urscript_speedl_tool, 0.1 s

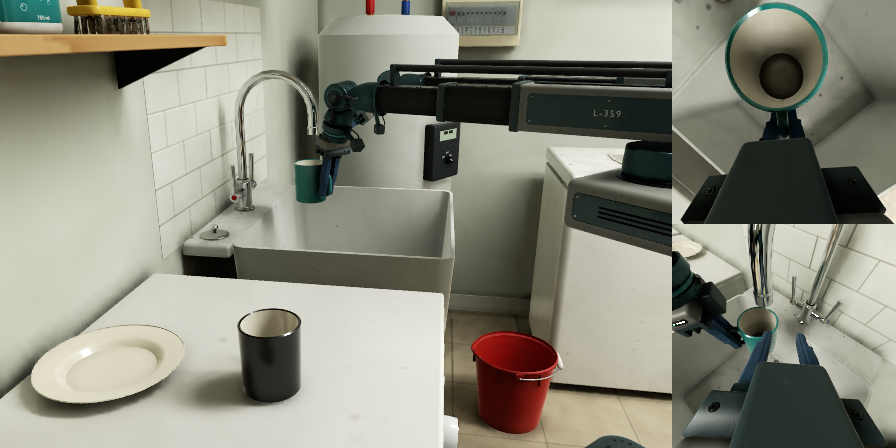R -32 258 1477, -75 54 -38, -45 0 89, 36. L -27 360 1358, -17 97 18, 73 0 68, 11. Camera 1297, 0 31 95, 100 1 0

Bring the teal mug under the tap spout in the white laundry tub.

speedl(in_tool([0.000, 0.000, 0.000, 0.00, 0.00, 0.00]), a=5) # right
rq_move(141) # right
speedl(in_tool([0.023, 0.078, 0.011, -0.14, 0.03, 0.38]), a=5) # left
rq_move(255) # left
